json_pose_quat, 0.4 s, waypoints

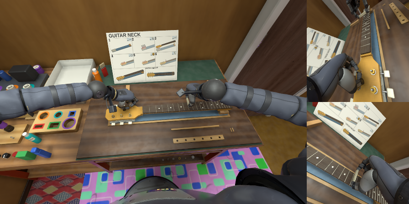R 478 -243 969, 0 1 -100, 100 -8 0, 25, tips 15 18 124, 15 71 125, 6 45 62, -10 43 56, -22 42 51. L 527 50 907, 1 -2 -100, -40 92 -2, 2, tips 22 -34 107, 18 -58 109, 6 -45 62, -10 -42 57, -22 -41 51. Base. Head -9 54. Camera 123 -11 1492, 58 -9 -81, -16 -99 0
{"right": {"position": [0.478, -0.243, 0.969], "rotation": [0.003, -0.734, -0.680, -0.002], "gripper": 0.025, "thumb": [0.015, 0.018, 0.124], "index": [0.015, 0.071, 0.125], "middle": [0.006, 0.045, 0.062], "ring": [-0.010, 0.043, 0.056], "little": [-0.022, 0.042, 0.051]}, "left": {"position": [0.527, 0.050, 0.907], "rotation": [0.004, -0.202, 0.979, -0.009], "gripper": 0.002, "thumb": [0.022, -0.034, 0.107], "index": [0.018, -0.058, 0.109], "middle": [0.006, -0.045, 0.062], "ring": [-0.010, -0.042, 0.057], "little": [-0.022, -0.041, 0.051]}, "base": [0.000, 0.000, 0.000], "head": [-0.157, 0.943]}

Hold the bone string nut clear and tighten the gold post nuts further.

{"right": {"gripper": 0.010, "thumb": [0.016, 0.034, 0.121], "index": [0.017, 0.056, 0.122], "ring": [-0.010, 0.043, 0.055], "little": [-0.022, 0.042, 0.052]}, "left": {"position": [0.525, 0.049, 0.907], "rotation": [0.003, -0.200, 0.980, -0.009], "gripper": 0.008, "thumb": [0.022, -0.029, 0.108], "index": [0.017, -0.062, 0.108], "middle": [0.006, -0.044, 0.062], "ring": [-0.010, -0.041, 0.057], "little": [-0.021, -0.040, 0.052]}, "base": [0.000, 0.000, 0.001]}
